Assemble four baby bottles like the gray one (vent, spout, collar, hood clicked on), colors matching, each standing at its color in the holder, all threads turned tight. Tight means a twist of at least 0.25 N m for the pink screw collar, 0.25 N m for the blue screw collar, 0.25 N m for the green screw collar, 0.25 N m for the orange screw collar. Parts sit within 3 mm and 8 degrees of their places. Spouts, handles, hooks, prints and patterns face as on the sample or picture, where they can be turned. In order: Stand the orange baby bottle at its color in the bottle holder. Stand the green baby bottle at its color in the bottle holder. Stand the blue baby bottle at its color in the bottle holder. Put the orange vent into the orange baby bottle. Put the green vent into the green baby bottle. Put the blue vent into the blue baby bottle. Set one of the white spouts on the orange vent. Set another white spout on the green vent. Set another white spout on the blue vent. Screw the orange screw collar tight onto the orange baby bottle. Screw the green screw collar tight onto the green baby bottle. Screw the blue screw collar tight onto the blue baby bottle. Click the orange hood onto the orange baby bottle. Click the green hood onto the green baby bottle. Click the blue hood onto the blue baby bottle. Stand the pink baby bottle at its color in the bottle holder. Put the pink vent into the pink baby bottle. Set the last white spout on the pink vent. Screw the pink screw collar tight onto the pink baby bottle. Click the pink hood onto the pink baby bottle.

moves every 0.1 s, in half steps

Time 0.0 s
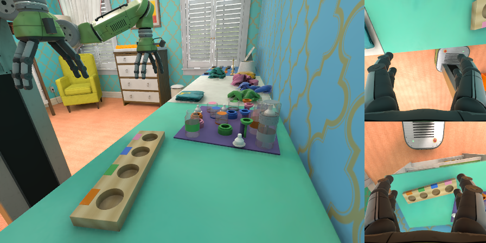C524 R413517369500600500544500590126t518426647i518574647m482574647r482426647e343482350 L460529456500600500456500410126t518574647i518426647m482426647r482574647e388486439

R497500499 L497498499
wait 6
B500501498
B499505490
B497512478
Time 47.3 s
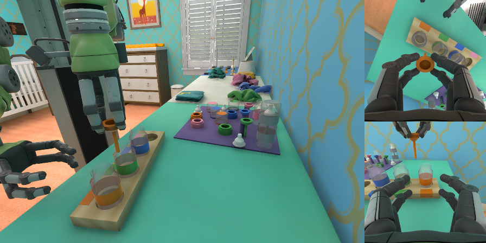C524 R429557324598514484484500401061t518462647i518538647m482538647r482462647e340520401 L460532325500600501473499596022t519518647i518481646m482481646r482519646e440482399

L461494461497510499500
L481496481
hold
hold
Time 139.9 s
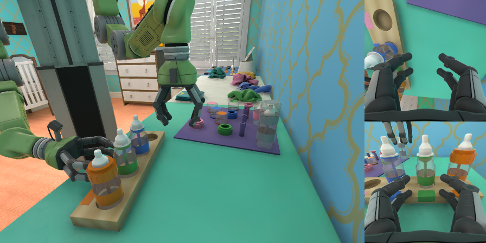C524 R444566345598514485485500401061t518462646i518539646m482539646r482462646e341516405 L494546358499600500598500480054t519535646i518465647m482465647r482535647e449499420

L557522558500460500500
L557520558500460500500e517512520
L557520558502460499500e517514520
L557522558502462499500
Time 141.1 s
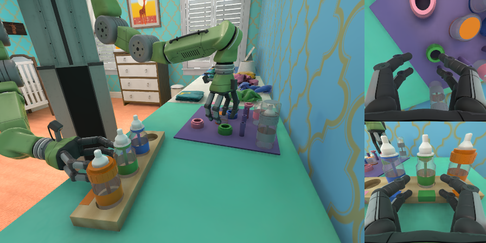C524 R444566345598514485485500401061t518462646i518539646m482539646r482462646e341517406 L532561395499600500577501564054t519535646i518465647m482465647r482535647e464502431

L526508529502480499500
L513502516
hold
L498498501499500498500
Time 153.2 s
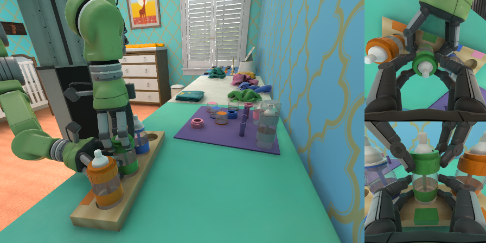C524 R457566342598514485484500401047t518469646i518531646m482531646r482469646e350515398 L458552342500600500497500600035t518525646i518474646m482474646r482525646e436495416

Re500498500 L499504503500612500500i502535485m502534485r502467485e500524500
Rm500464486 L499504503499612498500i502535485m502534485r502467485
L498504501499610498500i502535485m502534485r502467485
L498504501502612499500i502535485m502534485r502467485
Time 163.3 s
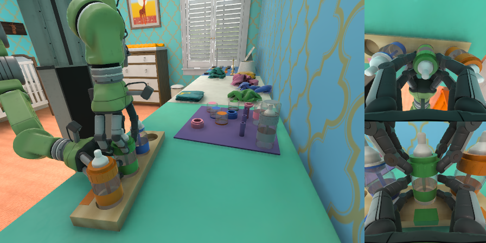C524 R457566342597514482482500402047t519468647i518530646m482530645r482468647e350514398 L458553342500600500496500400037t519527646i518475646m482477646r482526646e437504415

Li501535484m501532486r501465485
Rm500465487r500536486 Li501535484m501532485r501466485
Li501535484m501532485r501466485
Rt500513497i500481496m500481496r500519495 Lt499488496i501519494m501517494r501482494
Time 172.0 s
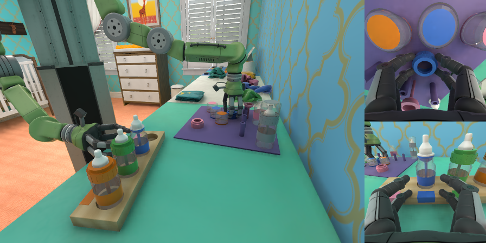C524 R448566367598514485485500401061t519461647i518538647m482539646r482462647e335513413 L552575436500600500494500600039t519527646i518472646m482471646r482528647e477496445

Lt499479492i500536486m500534487r500466486
Li500531487m500531488r500468487
Lt500481493i500529488r500468487
Re508490495 L497494499e502486499
L497476499e498484501
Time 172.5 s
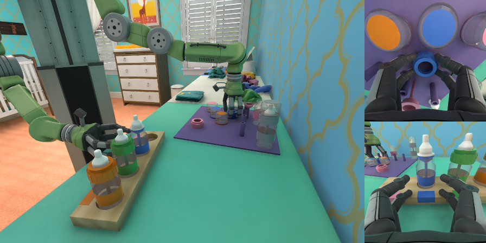C524 R448566367598514485485500401061t519461647i518538647m482539646r482462647e336513413 L552575436500600500494500600034t519525646i518475646m482473646r482527646e477495445

L497452499
L487434494500496500500
L475424483500488500500t499480493i500530488m500531488r500466486
L450438463500478500500t499478491i500534485m500534485r500463483
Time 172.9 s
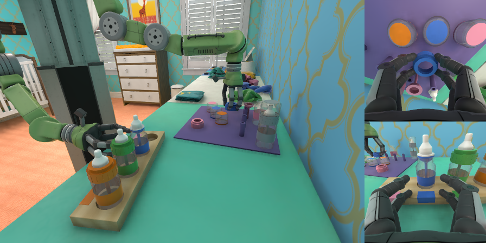C524 R448566367598514485485500401061t519461647i518538647m482539646r482462647e336512413 L550562434501600500490500600034t519525646i518475646m482473646r482527646e473492444

L429458446500468500500
L418470436498462501500
L417472435498462501500r500464484
L416474433499462503500
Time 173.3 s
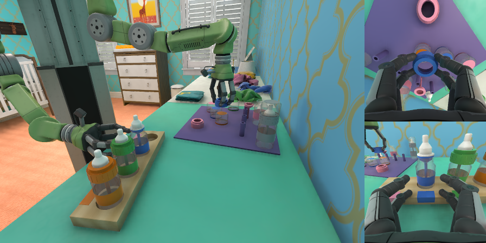C524 R448566367598514485485500401061t519461647i518538647m482539646r482462647e336512413 L534555422501600500466500594034t519525645i518475646m482473646r482527646e459491442

L415474436499460503500
L415474436499460503500e446500494
Re498500501 L417474435498462501500e450516497
Re500498500 L417476435498462501500e456518498
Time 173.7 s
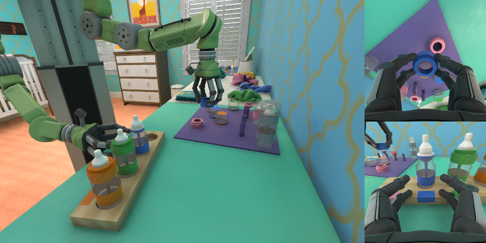C524 R448566367598514485485500401061t519461647i518538647m482539646r482462647e336512413 L518550408501600501442500581034t519525645i518475646m482473646r482527646e447491441

L415474436499460503500
L415474436499460503500
L415474436498462501500
L414474434498462501500
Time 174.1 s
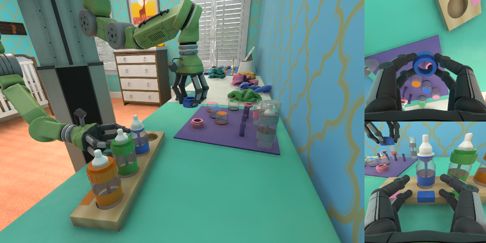C524 R448566367598514485485500401061t519461647i518538647m482539646r482462647e336512413 L501544395501600501422501562033t519525645i518475646m482473646r482527646e439489441

L415474436499460503500
L415476436499460503500
L415476436498462501500
L415476436498462501500
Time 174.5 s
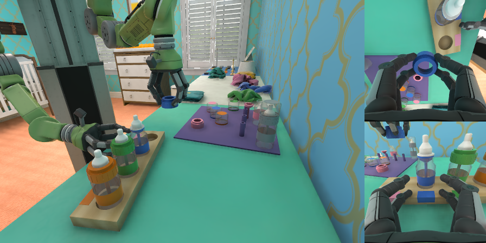C524 R448566367598514485485500401061t519461647i518538647m482539646r482462647e336512413 L486540383501600501409501541033t519525645i518475646m482473646r482527646e435488440

L415476438497462502500
L419480441498462501500
L425486446499466503500
L441494457499474503500
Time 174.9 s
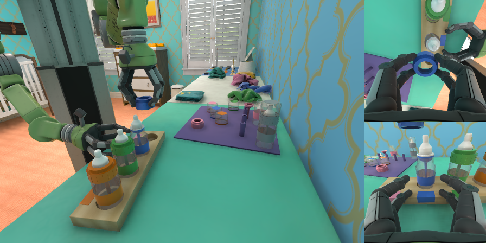C524 R448566367598514485485500401061t519461647i518538647m482539646r482462647e336512413 L467535369501600500401501513033t519525645i518475646m482473646r482527646e433488436

L459498469498482501500
L479500485498490501500
hold
hold
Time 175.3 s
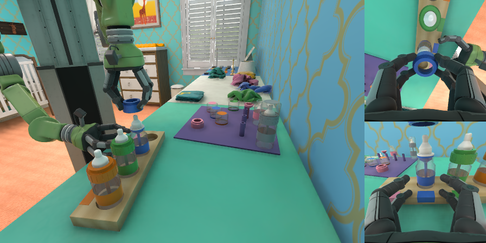C524 R448566367598514485485500401061t519461647i518538647m482539646r482462647e336512413 L462535364500600500400500504033t519525645i518475646m482473646r482527646e433487434

L499498503
hold
hold
hold
R504500500e500498500 L501504497502500499500e503510493
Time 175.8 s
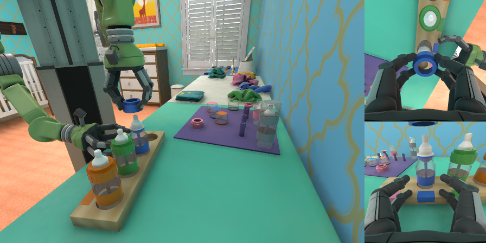C524 R448566367598514485485500401061t519461647i518538647m482539646r482462647e336512413 L462535364500600500400500504033t519525645i518475646m482473646r482527646e433487435

R513498499 L502510496
R519498497 L502520499496500500500
R521498496 L500524504487500501500
R522500498 L500532512479500501500
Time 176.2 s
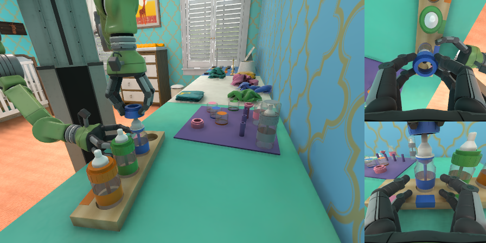C524 R452566365598514485485500401061t519461647i518538647m482539646r482462647e339512411 L462540364500600495400500504033t519525645i518475646m482473646r482527646e433491436

R522498498 L500534514476500499500
R522500498 L499532513478500500500
R522500498 L498526508484500501500
R523500495 L499520503491500501500
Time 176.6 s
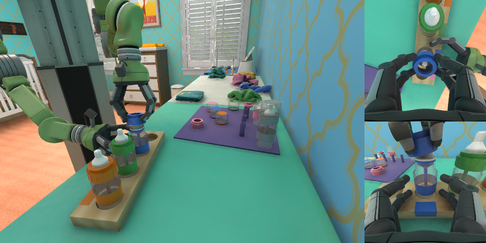C524 R457566365598514485485500401061t519461647i518538647m482539646r482462647e343513409 L462546366499598481400500504033t519525645i518475646m482473646r482527646e429497445

R520500494 L500516500
R517500496 L500510496
R512498500 L497506495
L497502495
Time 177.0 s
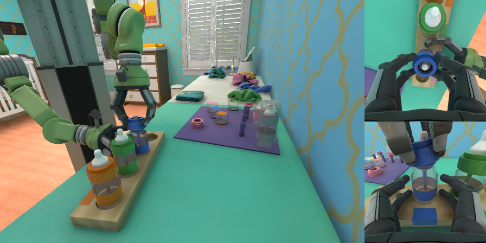C524 R461566364598514485485500401061t519461647i518538647m482539646r482462647e346513407 L462549365499598481400500504033t519525645i518475646m482473646r482527646e429499445

Re500498500 L498504497e503510493
L498506497506500498500
L498508497516500499500
R500500500 L500506496526500500500
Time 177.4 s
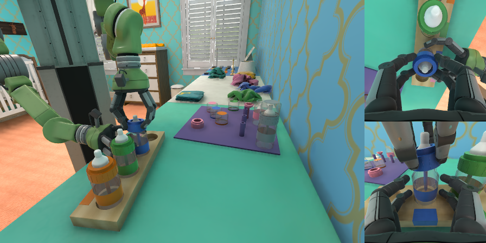C524 R461566364598514485485500401061t519461647i518538647m482539646r482462647e346513407 L462550364500599486400500504033t519525645i518475646m482473646r482527646e430499442

L500506496531500499500
L498502497522500498500
hold
hold
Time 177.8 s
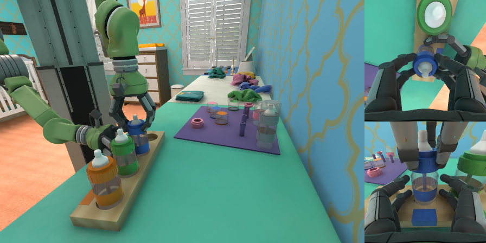C524 R461567364598514485485500401061t519461647i518538647m482539646r482462647e346513407 L462551363500600501400500504033t519525645i518475646m482473646r482527646e433496434

hold
hold
hold
Rt500503500i500497500m500497500r500503500 L499502503
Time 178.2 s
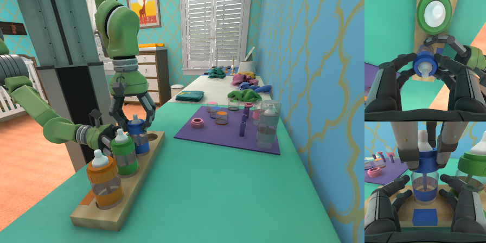C524 R461566364598514485485500401061t519461647i518538647m482539646r482462647e346513407 L462551364500600501400500504033t519525645i518475646m482473646r482527646e433496434

Rt500505500i500495500m500495500r500505500 L499504503498508501500
L498504504498546501500
Rt500505500i500495500m500495500r500505500 L498504504498586501500
Rt499500500i500495500m500495500r500505500 L499504503500610500500
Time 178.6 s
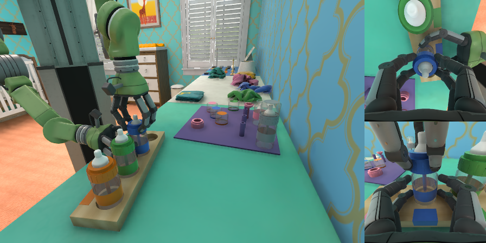C524 R461566364598514485485500401052t519466647i518533647m482534646r482466647e346513407 L462552364500600500410500543034t519525645i518475646m482474646r482527646e433498435

Ri500495500m500495500r500501500 L501504502500614500500
Rt500502500i500499500m500499500r500502500 L499504503500616500500
Rt500512498i500486497m500486497r500516496 L499504503500616500500
Rt501522494i500473491m500473491r500531490 L498504501500616500500
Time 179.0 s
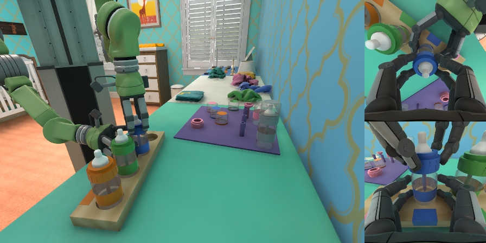C524 R461566364598514485485500401049t518466647i518531647m482532646r482467647e346513407 L462552364500600500470500595033t519525645i518475646m482474646r482527646e433501434

Rt500528491i500464486m500464486r500539485 L499504503500616500500
Rr500537486 L499504503500616500500
L501504502500616500500
L500504500500616500500
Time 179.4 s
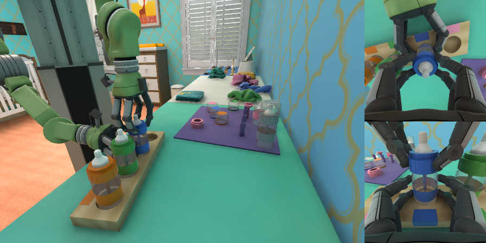C524 R461566364598514485485500401047t518468646i518531646m482531646r482468646e346513407 L462552364500600500550500587034t519524645i518475646m482474646r482527646e433504434

Ri500464486 L498504501500614500500t499479492i501533486m501535485r501465485
L498504501500614500500
L498504501500614500500
L500504500500616500500
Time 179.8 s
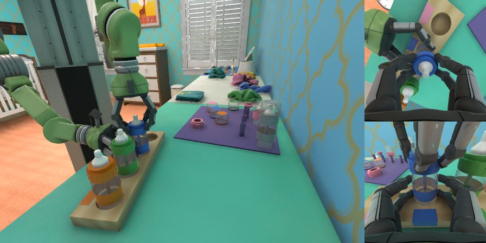C524 R461566364598514485484500401047t518468646i518531646m482531646r482469646e346513407 L462552364500600500594500533034t519524645i518475646m482474646r482527646e433507433

L498504501500616500500
L498504501500616500500
L498504501500614500500
L498504501500614500500
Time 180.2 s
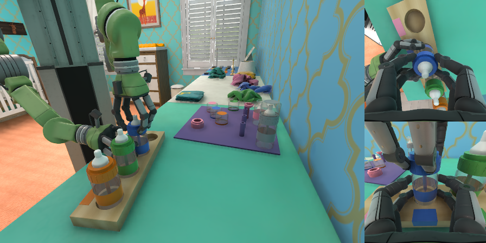C524 R461566364598514485484500401047t518468646i518531646m482531646r482469646e346513407 L462552364500600500583500444034t519524645i518475646m482474646r482527646e434510432

L498504501500616500500
L498504501500616500500
L498504501500616500500
L498504501500614500500
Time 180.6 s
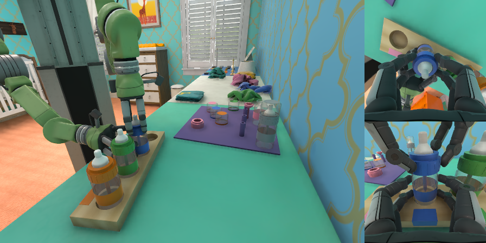C524 R461566364598514485484500401047t518468646i518531646m482531646r482469646e346513407 L462552364500600500515500401033t519524645i518475646m482474646r482527646e434513432

L498504501500616500500
L498504501500616500500
L497504502500608500500
L498504504500570500500
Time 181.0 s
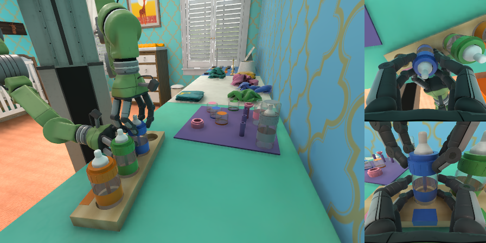C524 R461566364598514485484500401047t518468646i518531646m482531646r482469646e346513407 L462552364500600500443500418034t519524645i518475646m482474646r482527646e434515431

L499504503500528500500
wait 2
L498502504t499484495i501526491m501527490r501472491
L497500502t500494499i500509498m500510498r500490498
Lt500501500i500499500m500499500r500501500
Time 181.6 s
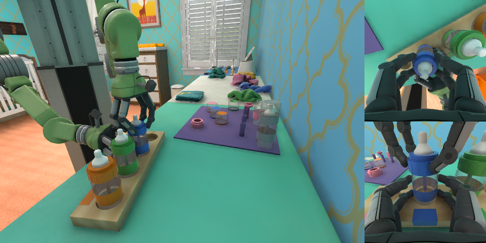C524 R461566364598514485484500401047t518468646i518531646m482531646r482469646e346513407 L462552364500600500438500421035t519525646i518475646m482473646r482527646e434516431

L499500503500494500500t500501500m500499500
L499500503500456500500t500502500i500499500m500499500r500501500
L498500501500414500500i500499500m500499500r500502500
L497500502500392500500t500505500i500494500m500495500r500504500
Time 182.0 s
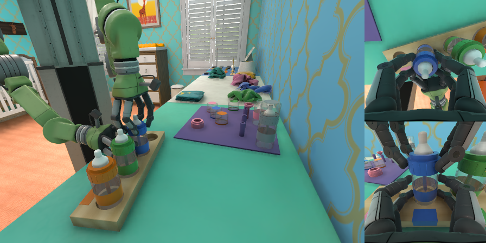C524 R461566364598514485485500401047t518468646i518531646m482531646r482469646e346513407 L462552364500600500465500406039t519528646i518473646m482471646r482530646e434514431

L497500502500390500500t499506500i500493500m500494500r500505500
L498498501500388500500i500493500
L500498500500388500500i500497500m500498500r500502500
L499498503500388500500
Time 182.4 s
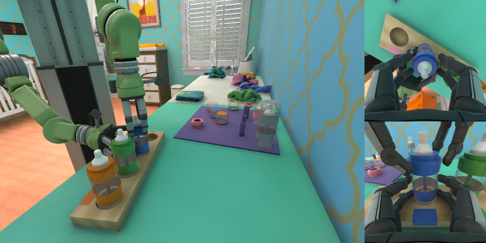C524 R461566364598514485485500401047t518468646i518531646m482531646r482469646e346513407 L462552364500600500543500410052t519533646i518466646m482466646r482534646e434511432

L498498501500388500500
Re500498500 L498498501500390500500e498490501
L498500501500390500500
L498500501500388500500
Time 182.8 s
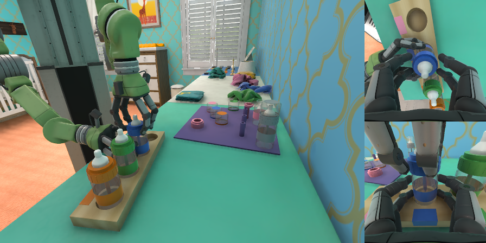C524 R461566364598514485485500401047t518468646i518531646m482531646r482469646e346513407 L462552364500600500595500468052t518534646i518466646m482466646r482534646e433508433

L498498501500388500500
L498498501500390500500
L498498501500390500500
L498498501500388500500
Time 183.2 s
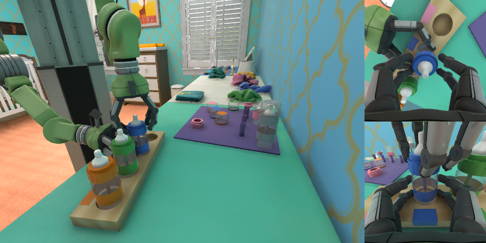C524 R461566364598514485485500401047t518468646i518531646m482531646r482469646e346513407 L462552364500600500588500547052t518534646i518466646m482466646r482534646e433504434

Re500498500 L498498501500390500500e498490501
L499500503500390500500
L500498500500388500500
L498498501500388500500
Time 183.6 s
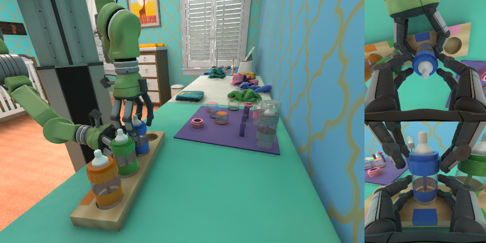C524 R461566364598514485485500401047t518468646i518531646m482531646r482469646e346513407 L462552364500600500528500596052t518534646i518466646m482466646r482534646e433501434

L498498501500388500500
L498500501500388500500
L499500503500390500500
L498498501500390500500e499488503
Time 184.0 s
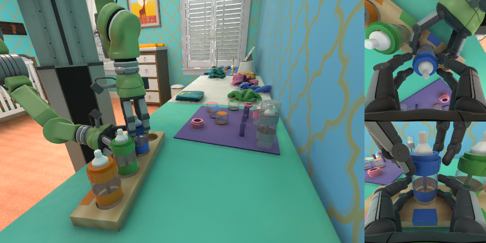C524 R461566364598514485485500401047t518468646i518531646m482531646r482469646e346513407 L462552364500600500450500587052t518534646i518466646m482466646r482534646e433497435

L498498501500390500500t500498500i500502500m500502500r500497500
Rt501525492i499464486m499465487r499536486 L498500501500388500500t500496500i500505500m500504500r500495500
Ri499464486m499465487r499536486 L499498503499388498500
Ri499464486m499465487r499536486 L499498503499388498500t500496500i500504500m500504500r500495500
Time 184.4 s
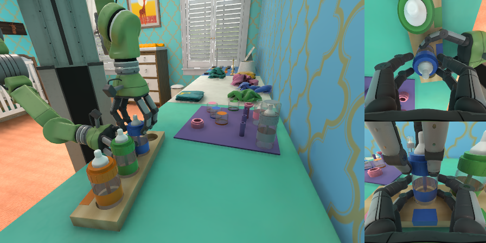C524 R461566364598514485485500401047t519468646i518531646m482531646r482469646e346513407 L462552364500600500403500524046t518531646i518469646m482468646r482531646e433494435

Ri499464486m499465487r499536486 L498498501500396500500t500496500i500504500m500504500r500495500
Ri499464486m499465487r499536486 L498498501500434500500t500501500i500504500m500504500r500495500
Ri499464485m499465487r499536486 L498498501500474500500i500501500m500504500r500501500
Ri499464485m499465487r499536486 Lt500502500i500499500m500504500r500501500
